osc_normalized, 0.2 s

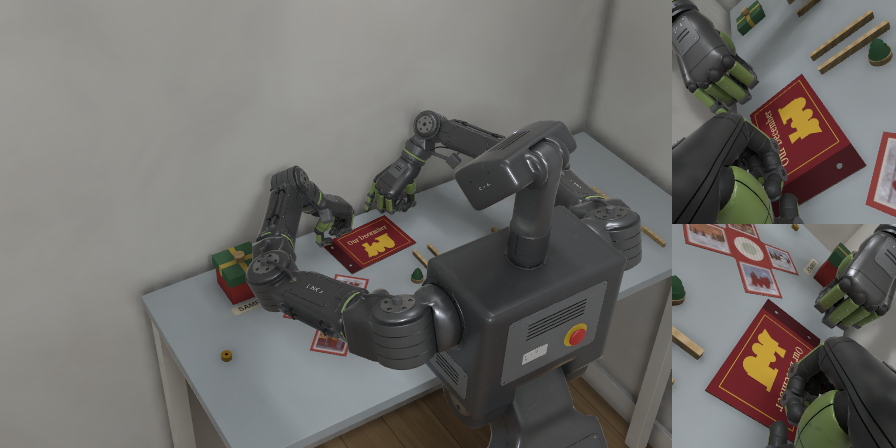R 587 -133 839, -1 1 -100, -8 100 1, 0, tips 17 22 106, 19 31 83, 6 43 75, -10 40 66, -28 97 106. L 577 27 843, 0 0 -100, -8 100 0, 0, tips 17 -25 106, 19 -31 83, 6 -43 74, -10 -40 66, -22 -40 59. Base. Camera -822 840 2250, 66 -38 -64, -50 -86 0

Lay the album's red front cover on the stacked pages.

[0.005, 0.005, -0.135, 0.014, -0.002, 0.015, 0.99, 0.000, 0.000, 0.000, 0.000, 0.000, 0.000, 0.000, 0.000, 0.000, 0.000, 0.000, 0.000, 0.000, 0.008, -0.008, -0.004, 0.007, -0.093, 0.027, 0.006, -0.002, 1.00, 0.000, 0.000, 0.000, 0.000, 0.000, 0.000, 0.000, 0.000, 0.000, 0.000, 0.000, 0.000, 0.000, 0.000, 0.000, 0.000, 0.000, 0.000]
